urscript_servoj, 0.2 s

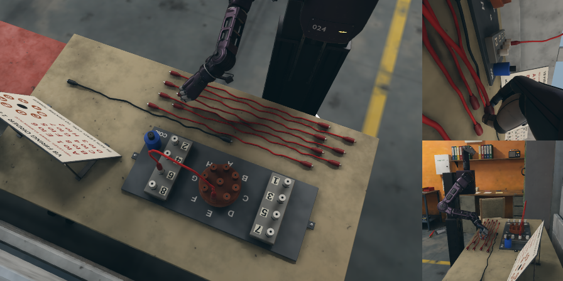R joints -46 17 15 121 -30 -48 22, 207 -410 57, -9 -64 -77, 98 -20 6, 3, tips 12 28 104, 14 51 105, 6 37 56, -8 34 50, -17 33 45. Torso joints 791. Base. Camera 854 -160 1178, -40 -10 -91, -22 98 -1
servoj([-0.8024, 0.3040, 0.2564, 2.1052, -0.5283, -0.8452, 0.3883])
rq_move(245)
set_thumb([0.012, 0.028, 0.104])
set_index([0.014, 0.051, 0.105])
set_middle([0.006, 0.037, 0.056])
set_ring([-0.008, 0.034, 0.050])
set_little([-0.017, 0.033, 0.045])
set_torso([0.791])
set_base([0.000, 0.000, 0.0000])

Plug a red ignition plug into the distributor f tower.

servoj([-0.7220, 0.3634, 0.2814, 2.2060, -0.2774, -0.9613, 0.3896])
rq_move(255)
set_thumb([0.016, 0.052, 0.094])
set_index([0.018, 0.025, 0.092])
set_middle([0.006, 0.037, 0.055])
set_ring([-0.009, 0.034, 0.049])
set_little([-0.017, 0.033, 0.044])
set_base([0.000, 0.000, 0.0002])
